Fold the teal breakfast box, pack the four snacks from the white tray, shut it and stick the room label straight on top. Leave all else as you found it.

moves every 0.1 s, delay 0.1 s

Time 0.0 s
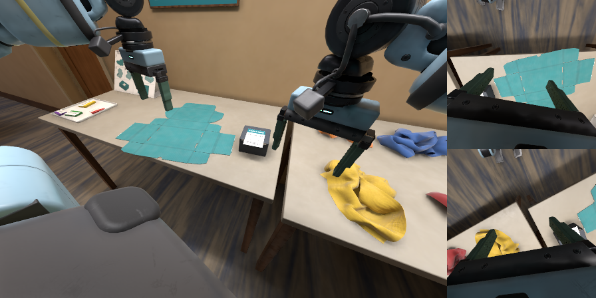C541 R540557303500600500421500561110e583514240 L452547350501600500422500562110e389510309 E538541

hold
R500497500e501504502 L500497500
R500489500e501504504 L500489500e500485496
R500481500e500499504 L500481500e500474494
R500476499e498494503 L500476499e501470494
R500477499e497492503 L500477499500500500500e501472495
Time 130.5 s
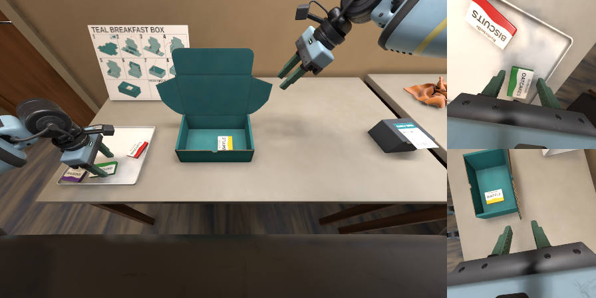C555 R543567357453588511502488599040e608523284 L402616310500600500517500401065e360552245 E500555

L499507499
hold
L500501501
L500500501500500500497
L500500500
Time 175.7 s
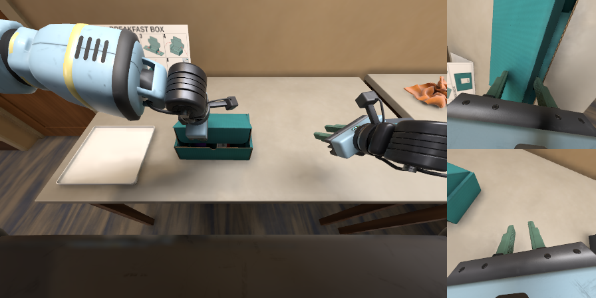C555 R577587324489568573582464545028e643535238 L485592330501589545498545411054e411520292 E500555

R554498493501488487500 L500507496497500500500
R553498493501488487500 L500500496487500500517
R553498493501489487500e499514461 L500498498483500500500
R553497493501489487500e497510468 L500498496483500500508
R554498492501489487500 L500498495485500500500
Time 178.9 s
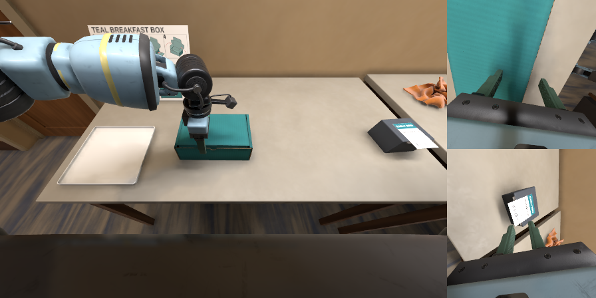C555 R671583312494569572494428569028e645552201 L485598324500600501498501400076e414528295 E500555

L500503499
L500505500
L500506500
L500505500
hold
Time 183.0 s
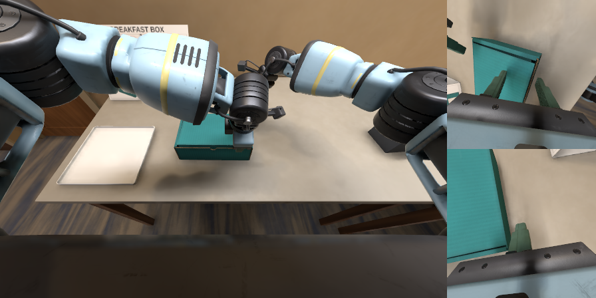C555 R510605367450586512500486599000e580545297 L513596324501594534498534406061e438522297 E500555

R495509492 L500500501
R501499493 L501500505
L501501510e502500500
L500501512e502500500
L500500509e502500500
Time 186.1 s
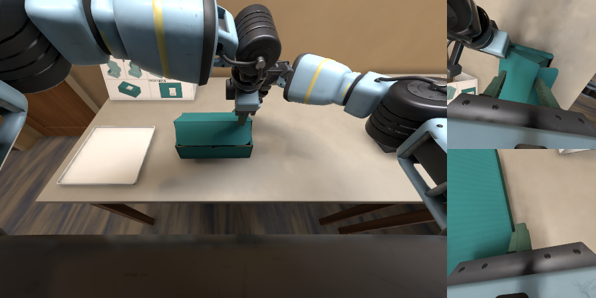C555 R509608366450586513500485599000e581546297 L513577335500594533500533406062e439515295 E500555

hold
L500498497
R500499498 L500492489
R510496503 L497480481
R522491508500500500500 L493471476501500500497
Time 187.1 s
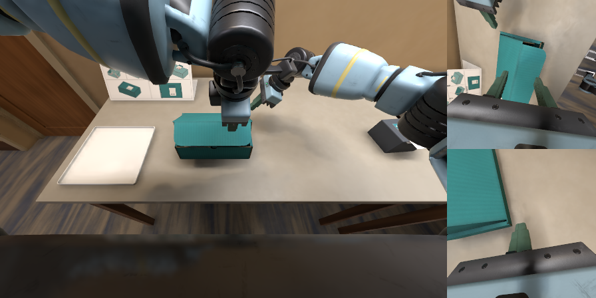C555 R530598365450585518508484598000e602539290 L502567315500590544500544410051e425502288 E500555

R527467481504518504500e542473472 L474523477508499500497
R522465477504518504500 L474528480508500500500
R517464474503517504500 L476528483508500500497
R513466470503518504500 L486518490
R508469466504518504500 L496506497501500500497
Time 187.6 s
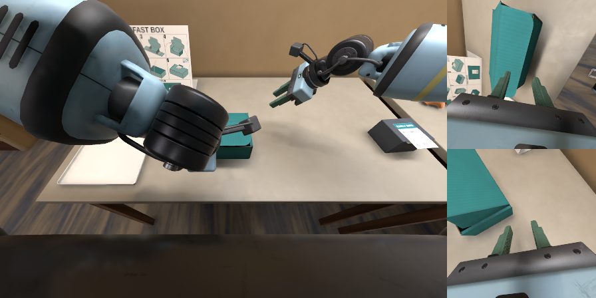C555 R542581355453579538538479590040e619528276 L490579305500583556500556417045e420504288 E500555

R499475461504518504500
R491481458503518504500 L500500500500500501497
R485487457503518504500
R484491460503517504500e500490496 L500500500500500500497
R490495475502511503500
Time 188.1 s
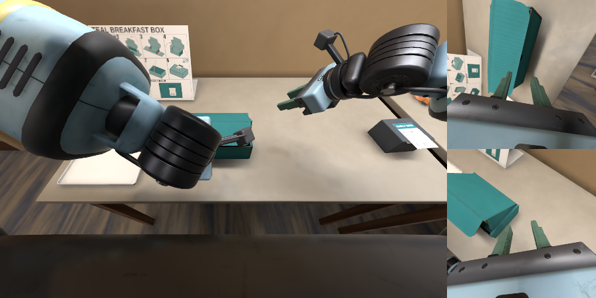C555 R541568334464573558567477570040e628520264 L489581304500582557500557418040e420504288 E500555

R496498491 L500499500500500500497
hold
L500500501500500500497
hold
L500500500500500500497
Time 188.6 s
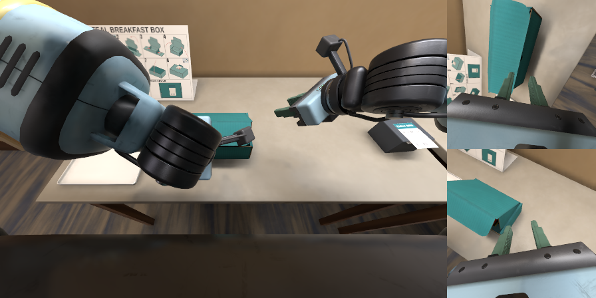C555 R539567327468571563574477563040e628518263 L489580304500582557500557418031e420504288 E500555

hold
L500500500500500500497
hold
L500500500500500500497
hold
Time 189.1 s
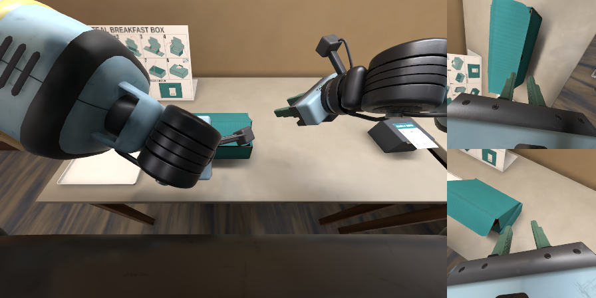C555 R539567327468571563574477563040e628518264 L489580304500582557500557418025e420504288 E500555

L500500500500500500497
hold
L500500500500500500497
hold
L500500500500500500497
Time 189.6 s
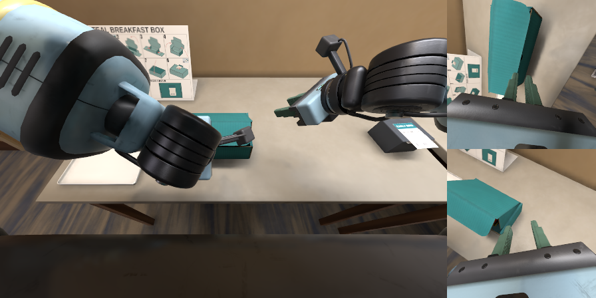C555 R539567327468571563574477563040e628518264 L489580304500582557500557418016e420504288 E500555

hold
L500500500500500500497
L500502500
L499517505500500500497
L498533511
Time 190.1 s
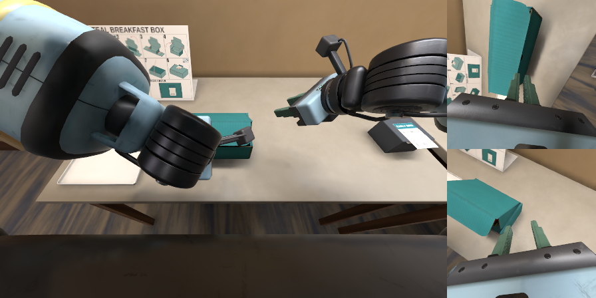C555 R539567327468571563574477563040e628518264 L489581304500582558500558418003e420506289 E500555

L497537519500501500497e502523510
L498531525e500519507
L499511521
L500491513
L501477510
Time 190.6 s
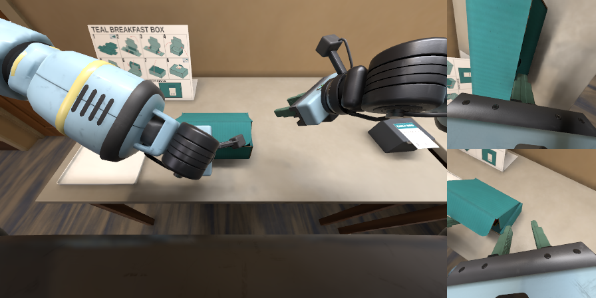C555 R539567327468571563574477563040e628518263 L488594314500582557499557418000e419513292 E500555

R500500500 L500473511
L500472513
L500472515e494484491
L500471518
L500472520
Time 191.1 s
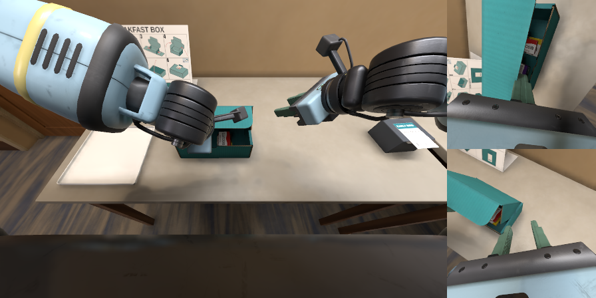C555 R539567327468571563574477563040e628518263 L488581320500582557499557418000e416506288 E500555

L501475522
L500477523
L500485516
hold
hold
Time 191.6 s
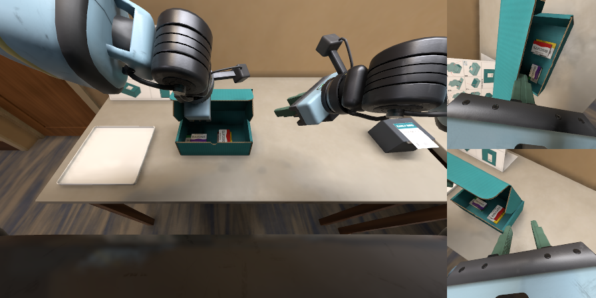C555 R539567327468571563574477563040e628518263 L488568331500582557499557418000e414503286 E500555

hold
hold
hold
hold
L500501500
hold
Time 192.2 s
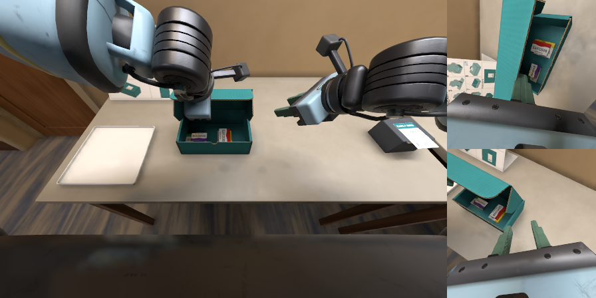C555 R539567327468571563574477563040e628518263 L488568331500582557499557418000e414503286 E500555

hold
hold
R493506499501507503494
R486512498503514505500
R483514498504516506500
R483513499504516507500
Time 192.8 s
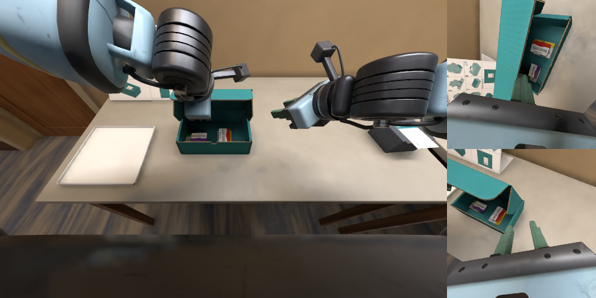C555 R536570327472568567581479555034e625519268 L488568331500582557499557418000e414503286 E500555

R483514499504516507500e474505528
R484513500504517507500
R484513502503517507500
R484513505503516507500
R485512508504516507500
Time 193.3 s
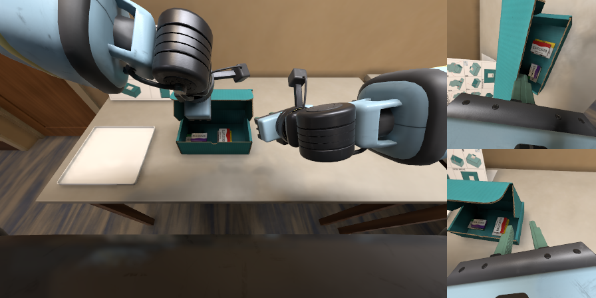C555 R527577327486561578596488526034e610524283 L488569331500582557499557418000e414503286 E500555

R487512512504515507500
R492514519502509504500e479510512
R497517525 Le500498499
R500518528
R500517526
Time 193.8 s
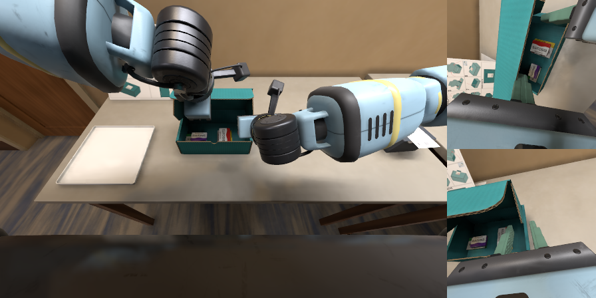C555 R521585337497556583600496506034e597531292 L488568331500582558499558418000e414502286 E500555

R500513515500500500500
R500504505
R500500500
R500500500500500500466
R500500500
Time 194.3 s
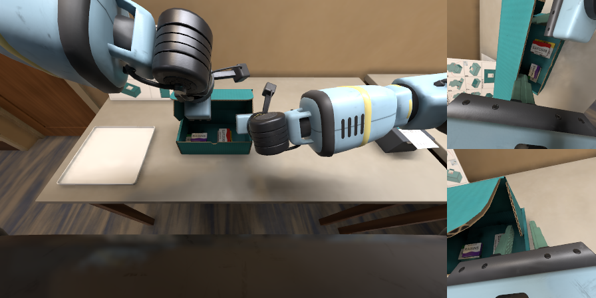C555 R521590342497556583600496506034e596534292 L488569331500582557499557418000e414503286 E500555

hold
hold
hold
hold
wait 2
R500495504494500500500 L484501497
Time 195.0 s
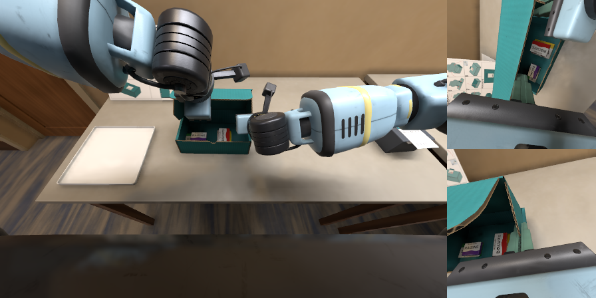C555 R521590342497556583600497506002e596534292 L488569331500582557499557418000e414502286 E500555

R500490507488500500500 L470503494499500500540
R500488508486501500500 L469507497494500500540
R500489508487501500500 L477511501489501500540
R500490509487500501500 L488518507486501500540
R500490510487500501500 L496523511485500500531
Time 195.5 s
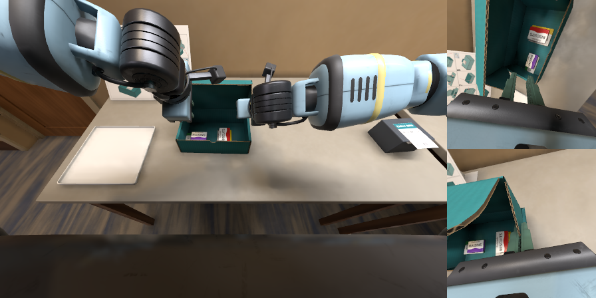C555 R521585346497573568600498507002e597528291 L475572330501588548499548412036e403507284 E500555

R500490511486501501500e493489501 L499525513485500500500e508515511
R500491511486501501500 L499526512486500500500e510515511
R500491511487500500500 L499526510486500500500
R500492510488500501500 L500527509486500500500
R500495506493500501500 L500528509488500500500
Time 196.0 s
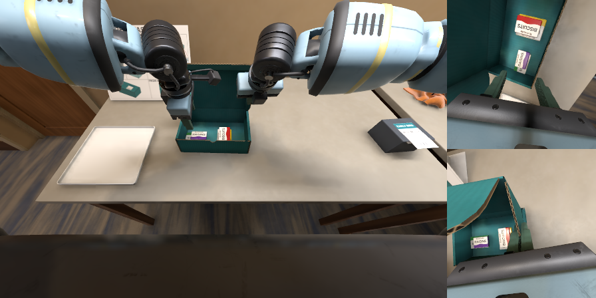C555 R521580351497587548600499507002e593524292 L475585336500597525499525403060e407515289 E500555

L500528508490500500500
L500517505
hold
R500499500500501500500 L500500500
L499500500500500500500
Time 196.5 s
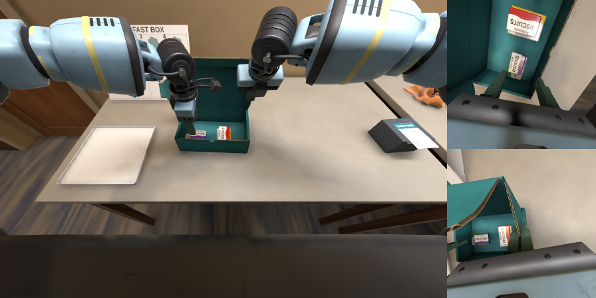C555 R521579353497590543600500507002e591524293 L475595339500599510499510401060e411523293 E500555

hold
L500500500
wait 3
L500499500
hold
hold
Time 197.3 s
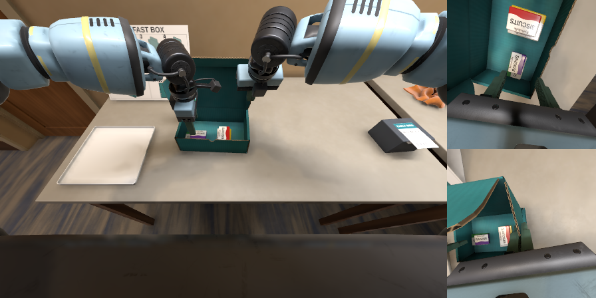C555 R521579353497590543600500506002e591524293 L475595339500599510499510401060e411523293 E500555

hold
L498516507499502500503
L496532514498503500500
L496541514497503501500
L498539510498503500500
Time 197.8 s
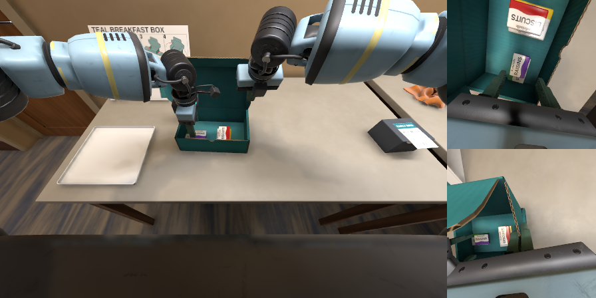C555 R521579353497590543600500506002e591524293 L473607344500600507495507400063e414531295 E500555

L500531504e507516504
L500522501
L500514501
L500509500
L500504500
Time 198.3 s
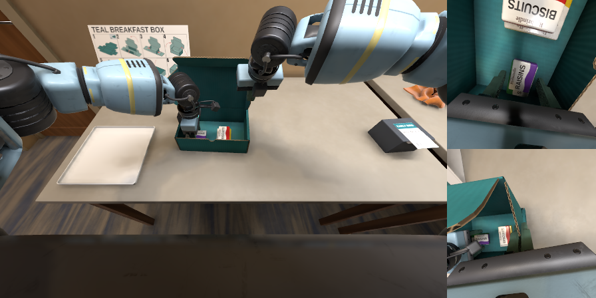C555 R521579353497590543600500506002e591524293 L473618345501600507494507400063e416537296 E500555

hold
hold
L500499500500500500497
hold
hold
L500500500500500500497
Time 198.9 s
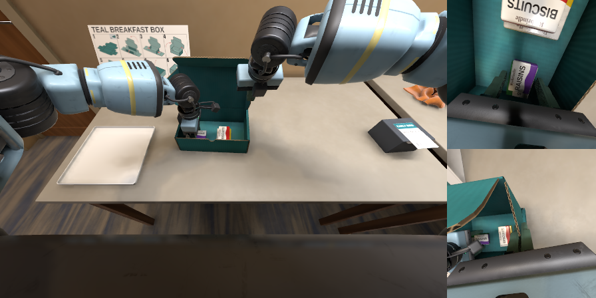C555 R521579353497590543600500506002e591524293 L473618345501600507494507400060e416537296 E500555

hold
L500500500500500500497
hold
L500500500500500500497
hold
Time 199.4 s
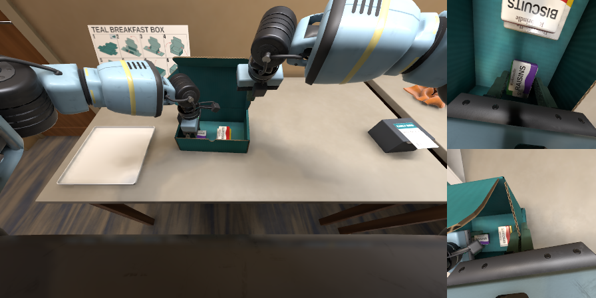C555 R521579353497590543600500506002e591524293 L473618345501600507494507400051e416537296 E500555

L500500500500500500497
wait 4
L504499499
L509499499
L512499499
L512500499
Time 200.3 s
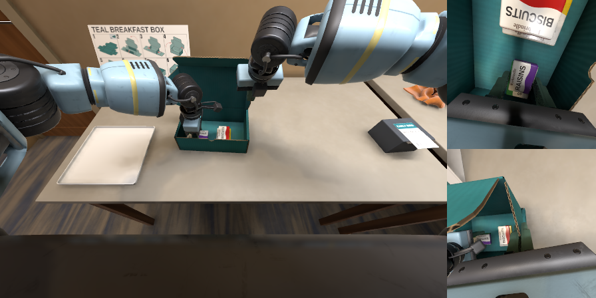C555 R521579353497590543600500506002e591524293 L476618345501600507494507400049e417537296 E500555

L509500500
L504501500500500500513
hold
hold
hold
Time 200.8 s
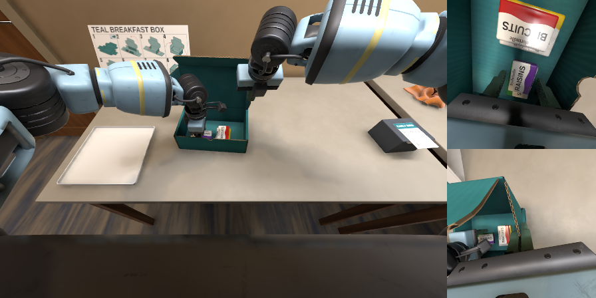C555 R521579353497590543600500506002e591524293 L479618345501600507494507400062e420537297 E500555

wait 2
L500478498
L499457497
L497449497500499499500
Re500500500 L494454496500497498500e488473493
L491460497501492496500
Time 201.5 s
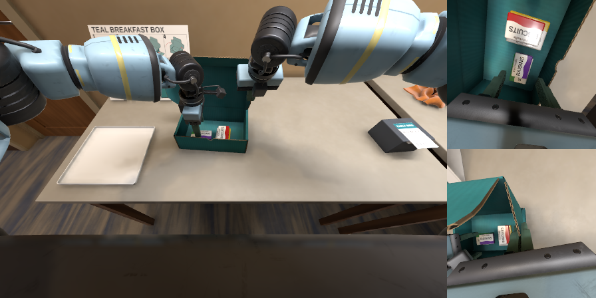C555 R521579353497590543600500506002e591524293 L478601343502600507495507400062e417530296 E500555

L487466498501487493497
L483472498501484492500
L479474498501484491497
L477475498501485491500
L476475498501485492497
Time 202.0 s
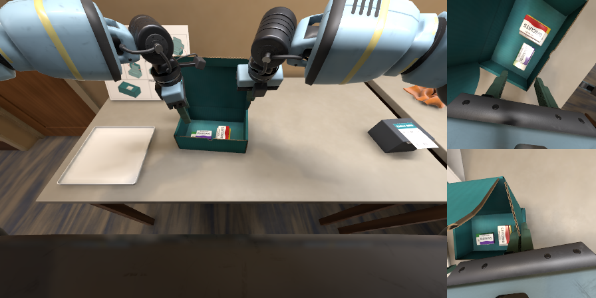C555 R521579353497590543600500506002e591524293 L468583342515598512524508403056e400520287 E500555

L476477499501485492500
L476477500501485491497
L477477504501484491500
L478478509501484492497
L480482517501485492500e489497490
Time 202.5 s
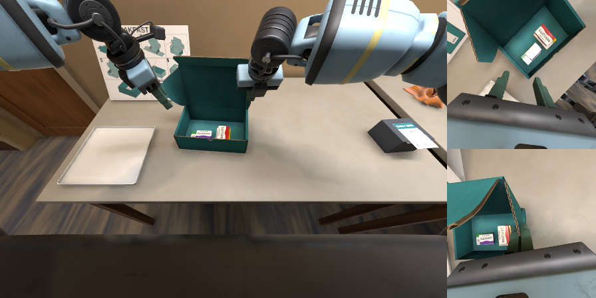C555 R521579353497590543600500506002e591524293 L455570343526595520553504415047e386519278 E500555

L483484524502485492497
L487487528502485492500
L490491528501486492497
L494495518501491495500
L498498506
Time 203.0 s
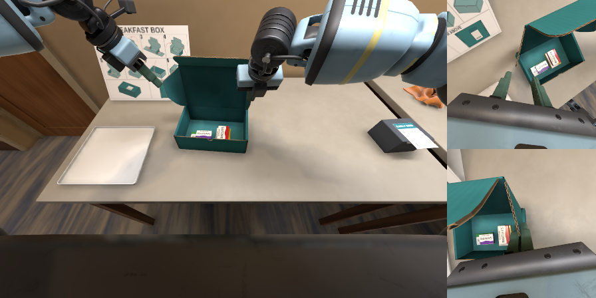C555 R521579353497590543600500506002e591524293 L448564356532590529571497430041e385519277 E500555

hold
L500500500500500500500
L500500500
L501502501500500500496
L503509505500502500500
L505518510500503500500
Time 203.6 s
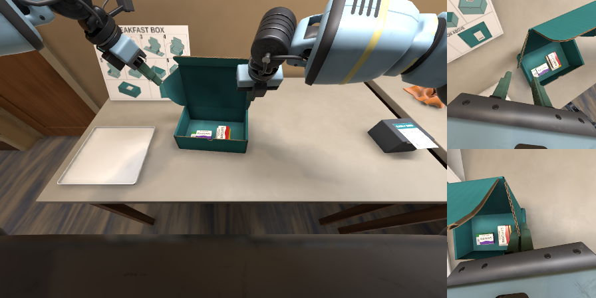C555 R521579353497590543600500506002e591524293 L448565357532590530572497431037e386520278 E500555

L506523512501504500500
L506523512501503500500
L507522510
L507520507
L505513504
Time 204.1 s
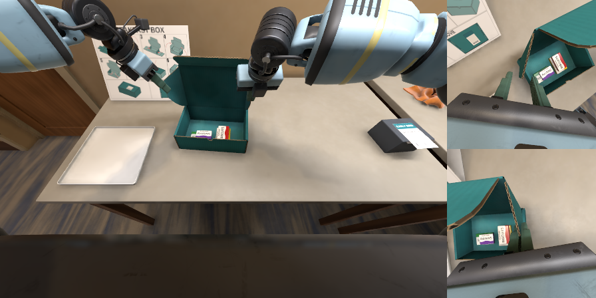C555 R521579353497590543600500506002e591524293 L451575362534590529569497427037e390525282 E500555

hold
hold
L499500499500501500496
hold
L500500500500500500496
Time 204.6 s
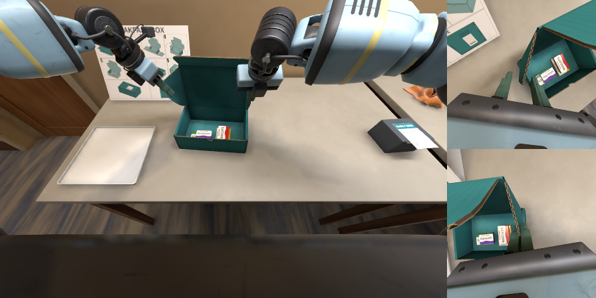C555 R521579353497590543600500506002e591524293 L453579363534590529568497427033e390527283 E500555

L500500500500500500496
L500500500500500500496
L500500500500500500496
L500500500500500500496
L500500500500500500496
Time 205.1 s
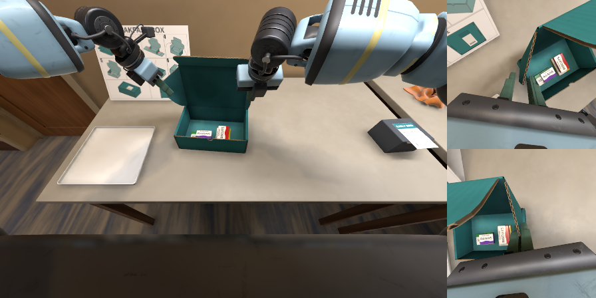C555 R521579353497590543600500506002e591524293 L453579363534590529568497427023e391527283 E500555

L500500500500500500496
L500500500500500500496
L500500500500500500496
L500500500500500500496
L500500500500500500496
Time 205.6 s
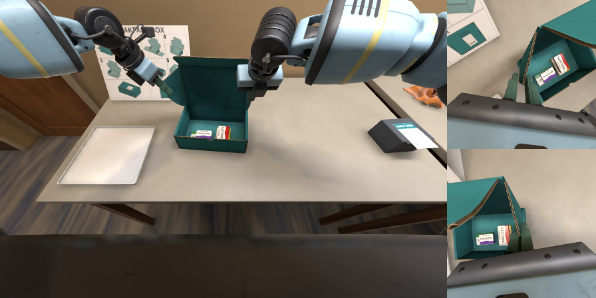C555 R521579353497590543600500506002e591524293 L453579363534590529568497427015e391527283 E500555

L500500500500500500497
L500500500500500500497
hold
L500500500500500500497
hold
